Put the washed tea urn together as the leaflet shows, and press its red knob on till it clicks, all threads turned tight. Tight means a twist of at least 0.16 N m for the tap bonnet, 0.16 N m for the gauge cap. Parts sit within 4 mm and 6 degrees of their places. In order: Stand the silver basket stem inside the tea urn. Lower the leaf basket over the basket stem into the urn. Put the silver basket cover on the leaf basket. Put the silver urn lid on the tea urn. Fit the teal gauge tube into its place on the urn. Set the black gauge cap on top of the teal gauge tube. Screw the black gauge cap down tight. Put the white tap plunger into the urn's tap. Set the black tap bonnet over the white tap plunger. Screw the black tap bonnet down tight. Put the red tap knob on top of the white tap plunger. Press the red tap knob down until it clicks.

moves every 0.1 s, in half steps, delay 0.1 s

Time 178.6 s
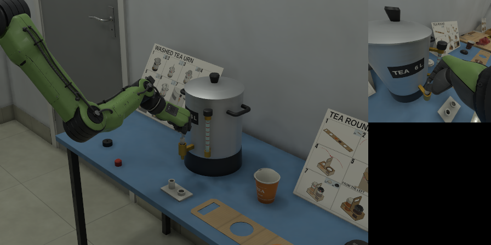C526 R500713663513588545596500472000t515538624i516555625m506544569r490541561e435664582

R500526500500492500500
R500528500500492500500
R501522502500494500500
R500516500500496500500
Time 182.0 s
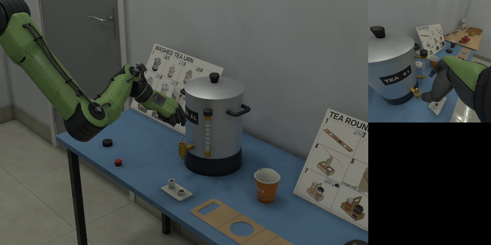C526 R491698654520589541589500455033t515513624i515580625m506543574r490540566e437659574

R453516548496468506500
R453522552495466504500
R453524552495464504500
R453526554495464504500
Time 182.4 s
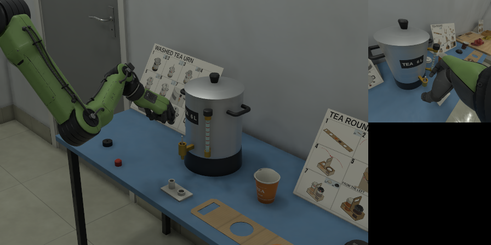C526 R479702666505591541598503481033t515513624i515580625m506543574r490540566e430666580

R451528555494464502500
R450528558496464501500
R450528558496466501500
R448530558496466499500
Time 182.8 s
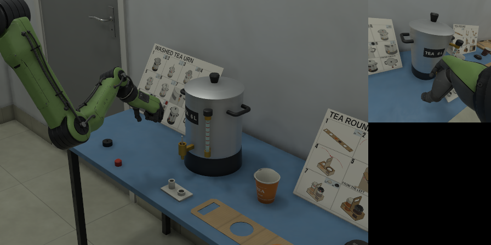C526 R468708678494593537600504507033t515513624i515580625m506543574r490540566e421674588

R447532561497464497500
R445532561497464497500
R445532561495464498500
R443534562494466496500
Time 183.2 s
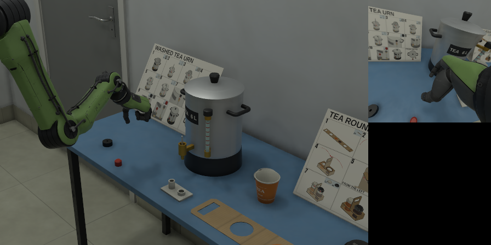C526 R456715691486594531594502534033t515513624i515580625m506543574r490540566e411678599

R443536562496466495500
R441540563496466495500
R440544565494464496500
R440546565494466494500
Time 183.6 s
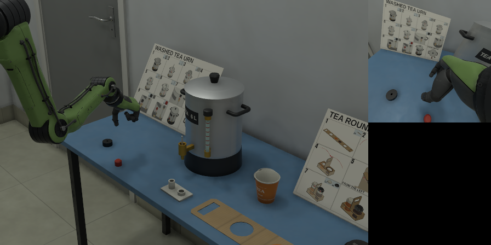C526 R445723703483596524584501555033t515513624i515580625m506543574r490540566e401680612

R444552559496468495500
R451558553498474494500
R463550538499482496500
R476536523499490498500
